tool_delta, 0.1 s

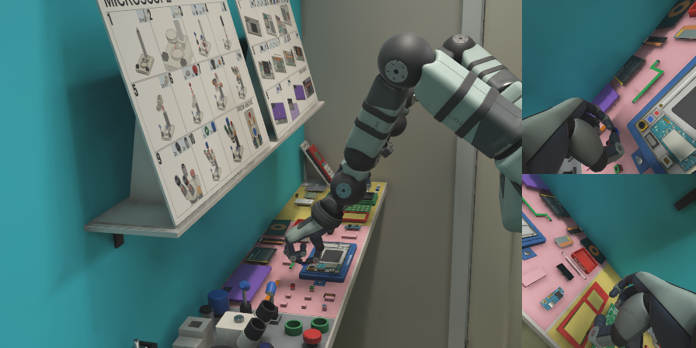R 211 504 1513, 0 100 -1, -96 0 29, 20, tips 14 16 91, 14 62 91, 5 36 62, -9 34 56. L 61 552 1181, 0 100 0, 97 0 -23, 2, tips 15 -28 91, 16 -46 92, 6 -37 54, -8 -34 49. Base. Camera 591, -1 28 96, 100 5 0

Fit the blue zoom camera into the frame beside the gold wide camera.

R499500500500500500501t499499499i500500500m500500500r500500500 L537508506500500500498t501494497i501505497m500500499r500500499 B500500500
